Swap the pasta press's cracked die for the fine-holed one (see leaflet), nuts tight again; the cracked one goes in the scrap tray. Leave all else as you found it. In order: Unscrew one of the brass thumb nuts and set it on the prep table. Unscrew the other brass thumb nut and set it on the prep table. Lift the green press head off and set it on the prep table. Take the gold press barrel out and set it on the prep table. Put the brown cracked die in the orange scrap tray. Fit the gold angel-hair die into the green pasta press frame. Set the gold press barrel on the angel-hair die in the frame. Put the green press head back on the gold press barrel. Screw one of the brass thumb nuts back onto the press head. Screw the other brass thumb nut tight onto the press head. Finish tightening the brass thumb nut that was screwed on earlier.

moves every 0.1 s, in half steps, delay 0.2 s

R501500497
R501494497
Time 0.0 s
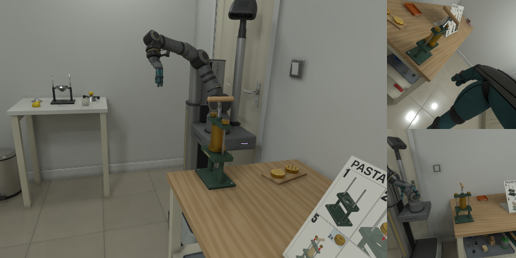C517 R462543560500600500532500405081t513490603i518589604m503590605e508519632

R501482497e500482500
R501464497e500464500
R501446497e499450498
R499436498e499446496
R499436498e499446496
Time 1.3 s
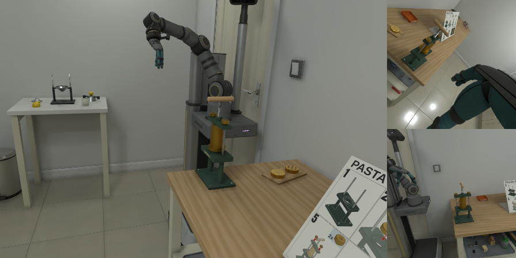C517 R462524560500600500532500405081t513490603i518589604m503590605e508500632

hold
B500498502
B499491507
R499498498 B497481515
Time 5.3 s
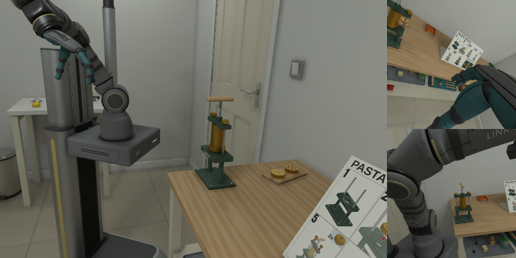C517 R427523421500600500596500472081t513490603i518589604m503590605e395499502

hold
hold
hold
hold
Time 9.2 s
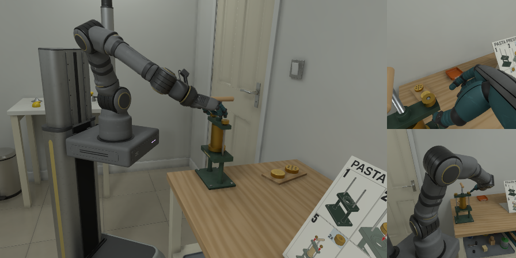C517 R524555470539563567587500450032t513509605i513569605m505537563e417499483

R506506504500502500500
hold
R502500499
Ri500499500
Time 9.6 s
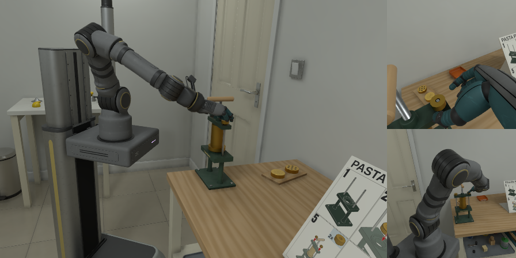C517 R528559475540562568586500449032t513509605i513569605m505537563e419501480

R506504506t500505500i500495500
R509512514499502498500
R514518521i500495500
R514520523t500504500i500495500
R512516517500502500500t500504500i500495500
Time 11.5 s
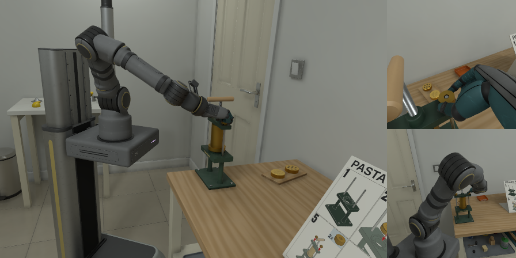C517 R531562479535561571590500456010t514524604i512556605m506537558e422504475

R508498497500458500500i511455467m500500498e543526472
R508498497500456500500e550530472
R508498499500454500500
R508498499500452500500t504546469i511456469m500501498
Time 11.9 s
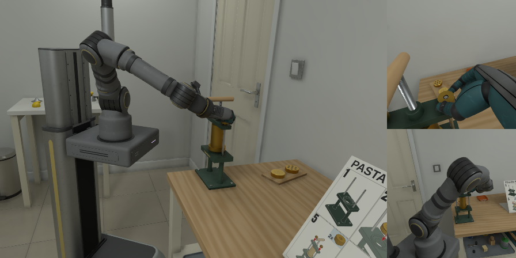C517 R531562479520562576597499476011t516523605i513555604m506537555e427507471

R508498499500452500500
R506498500501462502500
hold
hold
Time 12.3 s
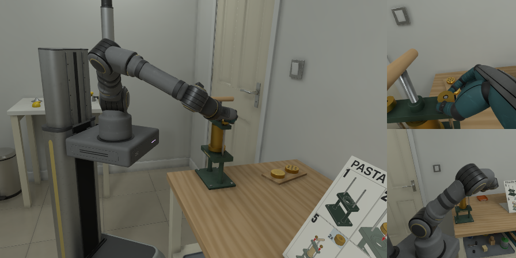C517 R531562479500562579600499500011t515523605i513555604m506538553e435513466

R502498499500496500500
hold
Rt505545470i511455468
R502500499
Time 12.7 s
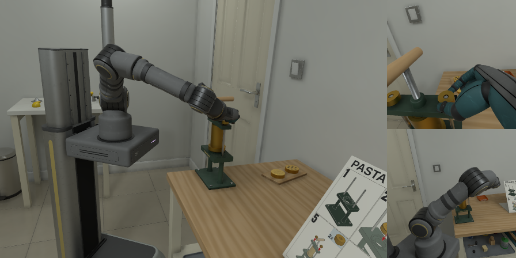C517 R531562479492561578599499510011t514524604i513556604m506538553e439516465

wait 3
Rt503538480i508462479
R504498499500498500500t500514496i502485496
Rt500499500i500501500
R504498499500500500500
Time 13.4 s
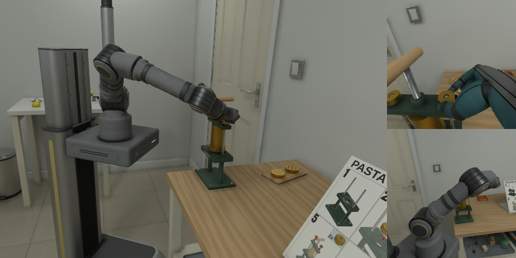C517 R531562479492562578599499511011t514524604i513556604m506538553e439516465

Rt500500499i500502500
Rt500500499i500502500
R500498500491498499500t500496499i500506500m500500501
R501498502482496498500t499494500m500499504
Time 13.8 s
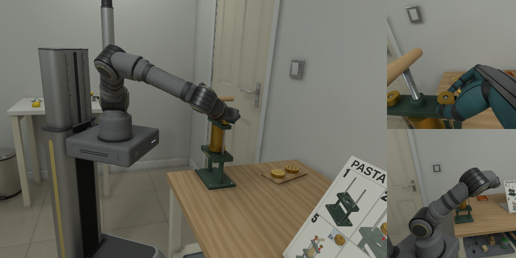C517 R531562478492562578599499511016t514520605i512558604m506538553e439516465

R501498504473494495500i500504501m500500505
R500496506463492492500t499499501i500500501m500500505
R499496504459490491500t499501500m500500505
R499494504456490490500
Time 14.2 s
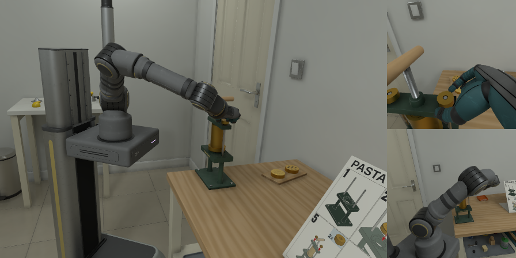C517 R532562478492567573599499513023t514515604i512564605m506537556e439514466

R500496506454490491500m500499503
R500496506454490491500
R500496506454490491500
R500496506454490491500
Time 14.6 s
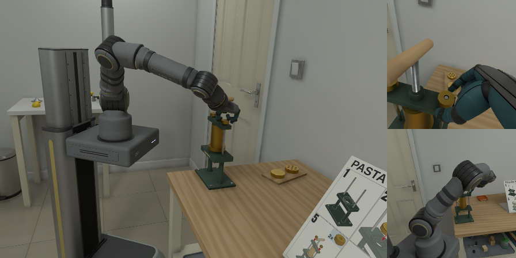C517 R531562479492583555598497518022t513516604i512563605m506537561e438509471

R499498504454490491500e494462549
R500498506456490490500
R498498507456490490500
R498498507457490492500
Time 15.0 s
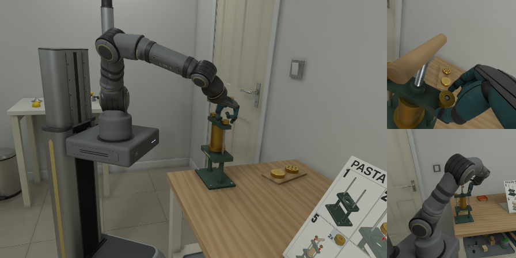C517 R531562479495595532597497525021t513516604i512563605m506536562e436503478

R499498504461490492500
R499500504470492494500
R501500502482496496500
hold
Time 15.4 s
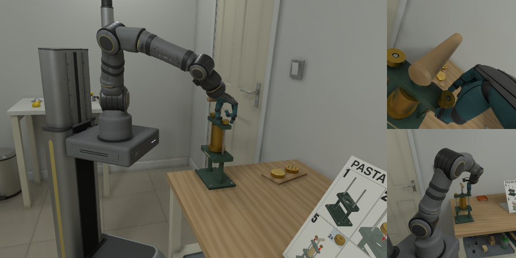C517 R531562479499600508595499531021t513516604i512563605m506536562e435498485

hold
hold
R513500500
R525500498499498503500
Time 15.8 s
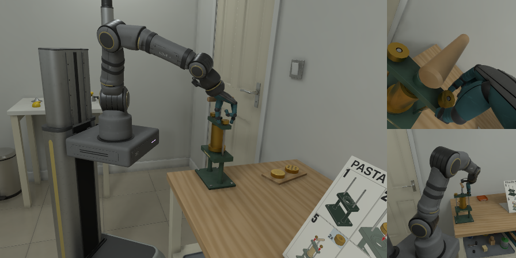C517 R531562479501600500595499532021t513516604i512563605m506536562e434496488

R536500494
R540500492
R540500499t500505500
R537500510t500509500
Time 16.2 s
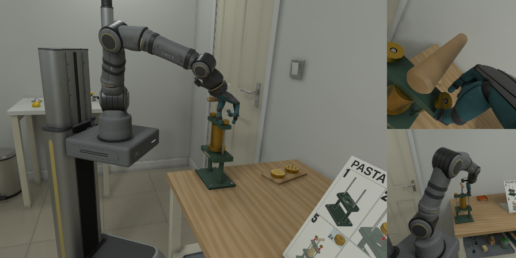C517 R535562479499600500594501533027t513510605i512563605m506536562e438498485

R530502525t501511500
R519500536t504513500
R501500540t506510499
R484500538t509507500
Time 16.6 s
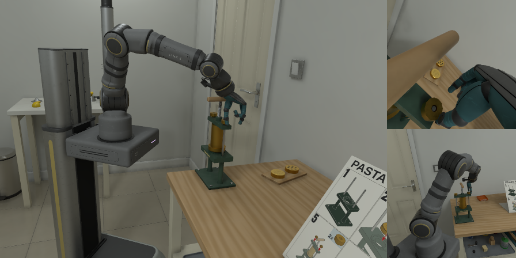C517 R540562479499600500594501533025t508512604i512563605m506536562e441500484

R471500525t508502500
R463500509t505497500e471480525
R467500490t502496500e474486517
R474498475t499494501
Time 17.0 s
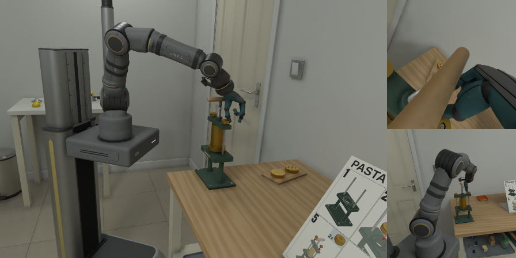C517 R539562485500600499594501533013t514524604i512563605m506536562e440498487

R488498466t497494501
R501500460t495493501
R516500462t494494500
R530500470t490496500
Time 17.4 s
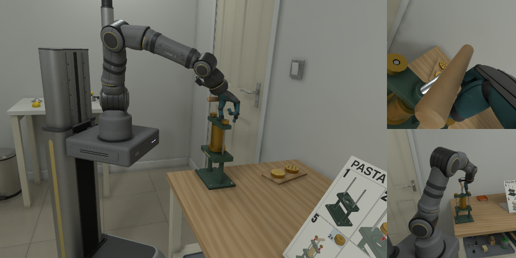C517 R534562483500600500594500533017t518520604i512563605m506536562e437496489

R538500487t489502500
R540500505t490508499
R531500523t495512499
R518500534t500512499
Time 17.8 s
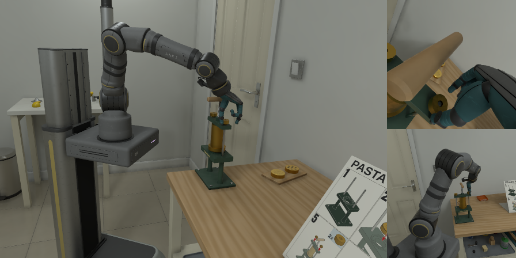C517 R537562478499600500594501533031t512506605i512563605m506536562e439499485

R501500538t504511500
R485500537t508508500
R472500529t510504501
R464500513t511498501
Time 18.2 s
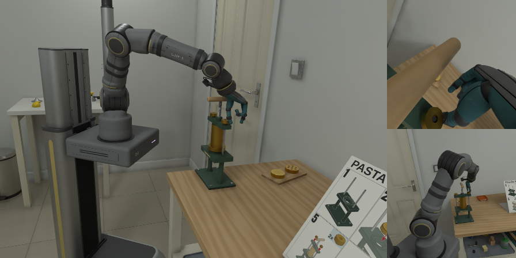C517 R540562482500600499594501533016t503521603i512563605m506536562e441499486

R463502492t509493502
R472502474t506491502e481492507
R485502463t502489502
R501500460t498489502
